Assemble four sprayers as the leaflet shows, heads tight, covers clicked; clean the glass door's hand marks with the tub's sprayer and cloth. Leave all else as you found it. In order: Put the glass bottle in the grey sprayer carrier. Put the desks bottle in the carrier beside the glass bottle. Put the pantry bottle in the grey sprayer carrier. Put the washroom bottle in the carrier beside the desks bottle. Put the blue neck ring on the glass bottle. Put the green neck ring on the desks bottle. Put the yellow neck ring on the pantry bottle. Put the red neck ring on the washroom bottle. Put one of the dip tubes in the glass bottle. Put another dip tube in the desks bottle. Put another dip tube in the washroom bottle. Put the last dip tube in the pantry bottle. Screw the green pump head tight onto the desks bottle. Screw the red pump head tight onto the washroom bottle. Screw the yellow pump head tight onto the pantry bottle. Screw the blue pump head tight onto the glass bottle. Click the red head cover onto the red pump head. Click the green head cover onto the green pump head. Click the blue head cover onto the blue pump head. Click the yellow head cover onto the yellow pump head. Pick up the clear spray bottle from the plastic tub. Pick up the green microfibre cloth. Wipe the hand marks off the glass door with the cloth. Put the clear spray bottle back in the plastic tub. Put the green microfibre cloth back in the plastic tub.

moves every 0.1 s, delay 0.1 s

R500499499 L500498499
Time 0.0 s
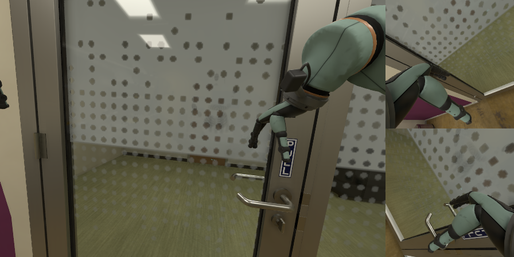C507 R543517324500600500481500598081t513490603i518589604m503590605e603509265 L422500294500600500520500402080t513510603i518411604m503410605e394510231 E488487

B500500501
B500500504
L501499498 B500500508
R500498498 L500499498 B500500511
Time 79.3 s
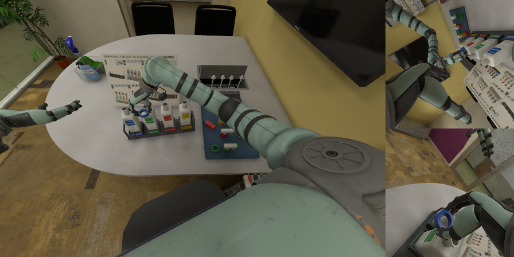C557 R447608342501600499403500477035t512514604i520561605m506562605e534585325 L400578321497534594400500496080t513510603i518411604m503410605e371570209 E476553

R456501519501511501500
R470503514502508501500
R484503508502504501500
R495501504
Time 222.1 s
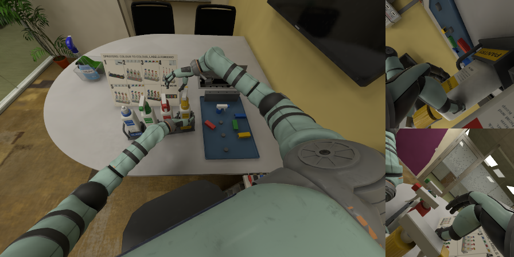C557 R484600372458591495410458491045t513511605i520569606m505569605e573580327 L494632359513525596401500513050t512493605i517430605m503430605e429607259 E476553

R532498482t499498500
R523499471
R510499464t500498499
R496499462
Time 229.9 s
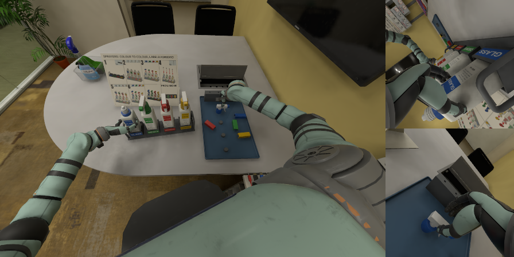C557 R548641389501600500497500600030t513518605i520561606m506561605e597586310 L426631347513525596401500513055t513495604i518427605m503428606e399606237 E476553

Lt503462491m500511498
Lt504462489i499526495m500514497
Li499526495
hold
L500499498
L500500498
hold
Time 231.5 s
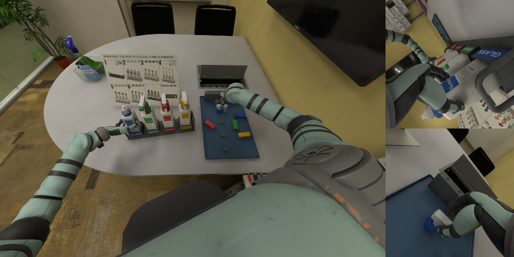C557 R548645389501600500497500600030t513518605i520561606m506561605e596588310 L426632347512525596401500513050t511491604i517429605m503429605e400606237 E476553

R500500499500500500500i500488500m500488500 Lt506463489m501512498
Rt500506500i500494500m500494500
Rt500505500i500495500m500494500
Rt500504499i500498499m500499499
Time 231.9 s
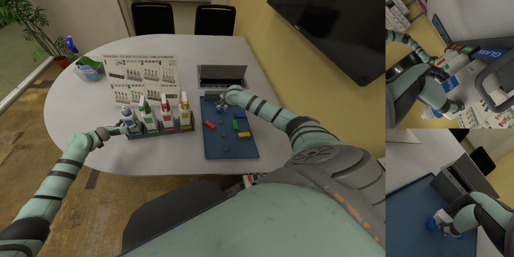C557 R548647389500600500497500600016t513524605i520552606m506552606e595589309 L426632347512525596401500513050t512491604i517429605m503429605e400606237 E476553

Rt500507497i500495498m500496498
Rt501512496i499494498m499495497
hold
R500497499m499494498
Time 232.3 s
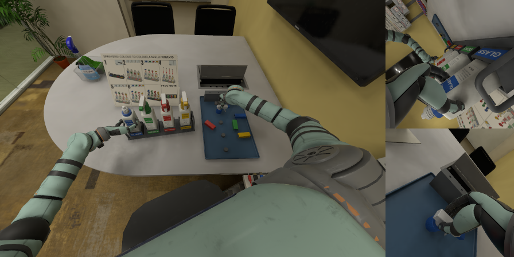C557 R548647389500600500497500600014t513525604i520551605m506552605e595589309 L426632347512524596401500513050t512491604i517429605m503429605e399606237 E476553

R500496499500503500500i499494498
R500496499500517500500
R499497499500531500500
R499498499500537500500
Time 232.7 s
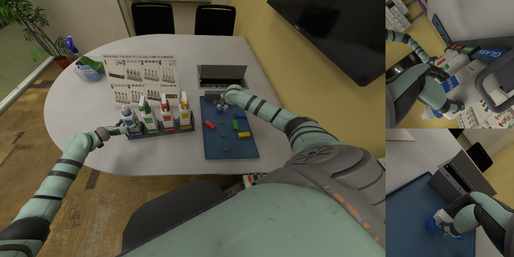C557 R548646389500600500508500600014t513525605i520551605m505551605e594590310 L426632347512525596401500513050t512491604i517429605m503429605e399606237 E476553

R499498500500538499500 Lt507463489m500512498
R499499499500539499500
R499498499501539499500
R499498499501539499500
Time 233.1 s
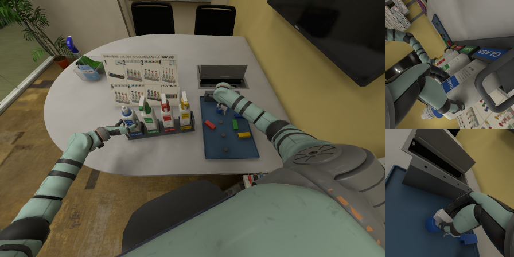C557 R548646389499600499561501579014t513525605i520551605m505551605e580598312 L426632347512525596401500513050t512491604i517429605m502429605e400606237 E476553

R499499499500536499500e458503511
R499500499500522499500
R499501499500508499500t501509498i499496499m500496499
Rt500503499i500499499m500499499
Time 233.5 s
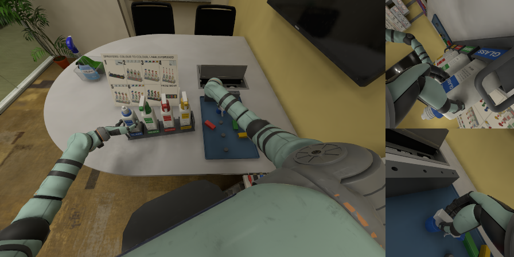C557 R548647389500600500591500541014t513525605i520551605m505551605e565601315 L426632347512524596401500513049t512491604i517429605m502429605e400606237 E476553

Rt500499500i500501500m500501500
Rt500499500i500501500m500501500
Rt500498500i500502500m500502500
Rt500498500i500503500m500503500
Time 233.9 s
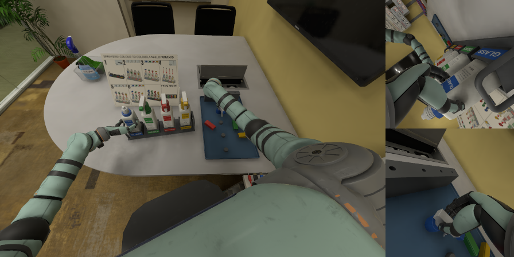C557 R548647389500600500592500540017t513523605i520552605m505552606e564601315 L426632347512524596401500513049t512491604i517429605m502429605e400606237 E476553

Rt500494500i500507500m500507500
Rt500494500i500508500m500508500
Rt500496500
hold
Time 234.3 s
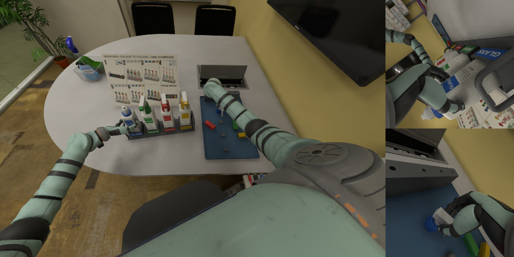C557 R548647389500600500592500540024t513520605i520557605m505557606e564601315 L426632347512524596401500513049t512491604i517429605m502429605e400606237 E476553

hold
hold
R500497499500499500500
R500489499500497500500
R501482499501492499500
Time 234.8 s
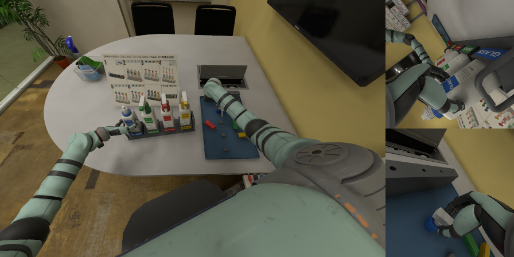C557 R548647389500600500591500541032t512517605i520561605m505562606e565601315 L426632347512524596401500513049t512491604i517429605m502429605e400606237 E476553

R501484499503478499500
R500489499504465499500
R500494498504457498500e553484491
R500498498505453498500e555476490
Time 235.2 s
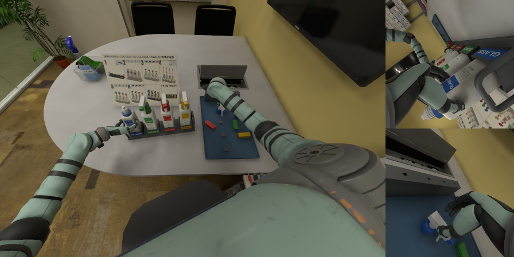C557 R548641389501600504574496567032t512517605i520561605m505562606e576600312 L426632347512524596401500513049t512491604i517429605m502429605e400606237 E476553

R501499498505452499500
R501498498505452499500
R500499498505452499500
R500499498504453499500
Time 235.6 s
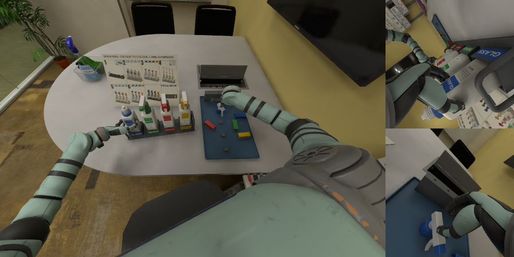C557 R548641389500599511520489597032t513517605i520561605m505562606e597589308 L426632347512524596401500513049t512491604i517429605m502429605e399606237 E476553

R501498499504457498500
R500498499503463498500
R500498499502467497500
R503497501503472497500
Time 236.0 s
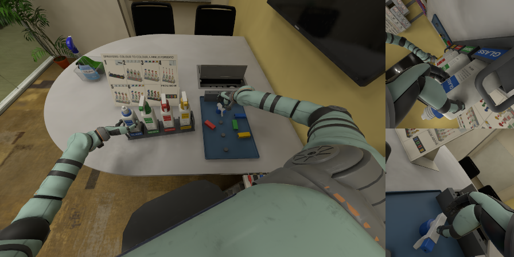C557 R547641389495599515448485584032t513517605i520561605m505562606e605574310 L425632347512524596401500513049t512491604i517429605m502429605e399606237 E476553

R503496502503476497500e496498505
R500496501503477497500e496521496
R500498499503474496500e492527497
R501498499503465494500
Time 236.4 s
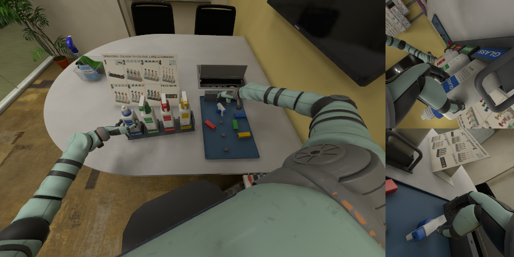C557 R548641389494598517421485560032t513517605i520561605m505562606e604571313 L426632347512524596401500513049t512491604i517429605m502429605e399606237 E476553

R500499499504456493500
R499499499504453492500
R499498499504456492500
R499497499503465494500
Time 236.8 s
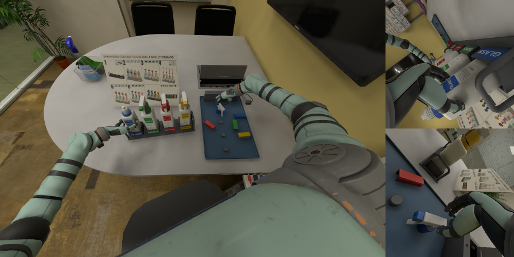C557 R548641389492598519400493497032t513517605i520561605m505562606e593579318 L425632347512525596401499513049t512491604i517429605m502429605e399606237 E476553

R499497499502477495500
R500498499501489496500
R500498499500497498500
hold
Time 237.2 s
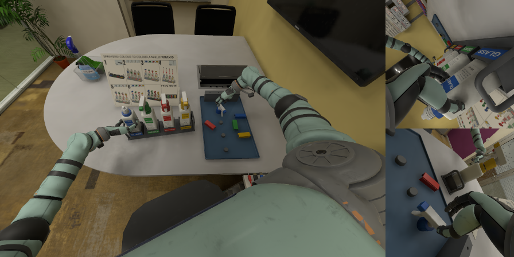C557 R548641389491598519408499461032t513517605i520561605m505562606e583578324 L426632347512524596401500513049t512491604i517429605m502429605e400606237 E476553

R500499499
hold
R500500499
R500506499500499500500
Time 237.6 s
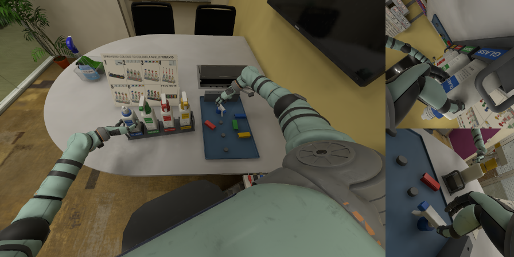C557 R548641389492598519409500460032t513517605i520561605m505562606e583578324 L426632347512524596401500513049t512491604i517429605m502429605e399606237 E476553

R500511499500498500500
R500512499
R499510499500499499500t500505500i500496500m500495500
R499505499t500511500i500490500m500490500
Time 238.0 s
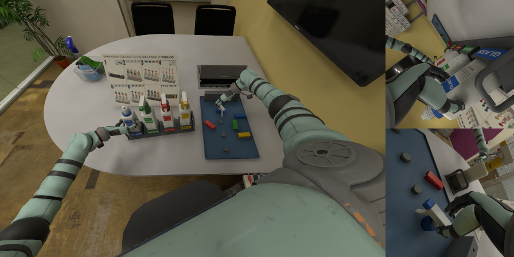C557 R548646389491598518409500458032t513517605i520561605m505562606e579580325 L426632347512524596401500513049t512491604i517429605m502429605e399606237 E476553

Rt500512500i500488500m500488500
Rt500505499i500498499m500498499
Rt501509498i499497499m500496498
Rt501512496i499496498m500496497
